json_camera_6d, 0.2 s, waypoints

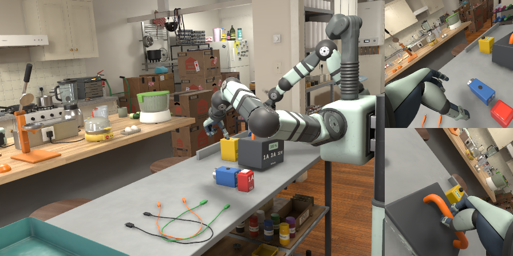R 335 21 1807, 15 98 14, -78 3 63, 0, tips 15 38 103, 18 46 105, 6 42 104, -11 46 103. L 104 31 1460, 34 83 43, 68 10 -73, 54, tips 13 6 104, 13 -84 105, 5 -36 63, -8 -34 56. Base. Camera 573, -7 -98 -20
{"right": {"position": [0.335, 0.021, 1.807], "rotation": [-0.612, 0.207, -0.763, -0.776, 0.027, 0.630], "gripper": 0.000, "thumb": [0.015, 0.038, 0.103], "index": [0.018, 0.046, 0.105], "middle": [0.006, 0.042, 0.104], "ring": [-0.011, 0.046, 0.103]}, "left": {"position": [0.104, 0.031, 1.460], "rotation": [0.653, -0.541, 0.529, 0.677, 0.105, -0.729], "gripper": 0.054, "thumb": [0.013, 0.006, 0.104], "index": [0.013, -0.084, 0.105], "middle": [0.005, -0.036, 0.063], "ring": [-0.008, -0.034, 0.056]}, "base": [0.000, 0.000, 0.000]}

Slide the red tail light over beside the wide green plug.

{"right": {"position": [0.336, 0.017, 1.805], "rotation": [-0.619, 0.215, -0.755, -0.771, 0.016, 0.637], "gripper": 0.000, "thumb": [0.019, 0.071, 0.081], "index": [0.016, 0.024, 0.093], "middle": [0.004, 0.034, 0.099], "ring": [-0.010, 0.039, 0.100]}, "left": {"position": [0.105, 0.031, 1.459], "rotation": [0.654, -0.542, 0.529, 0.677, 0.106, -0.728], "gripper": 0.054, "thumb": [0.013, 0.006, 0.104], "index": [0.013, -0.084, 0.105], "middle": [0.005, -0.036, 0.063], "ring": [-0.008, -0.034, 0.056]}, "base": [0.000, 0.000, 0.000]}
